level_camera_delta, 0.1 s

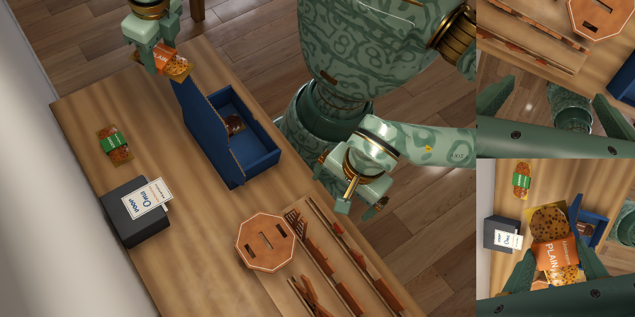R -128 616 526, -1 100 0, 48 0 88, 54. L 227 739 296, 0 100 0, -72 0 69, 110. Base. Camera 1793, 3 89 45, 100 -3 0

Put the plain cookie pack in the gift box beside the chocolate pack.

R550499490501465500499 L500500500 B500500500
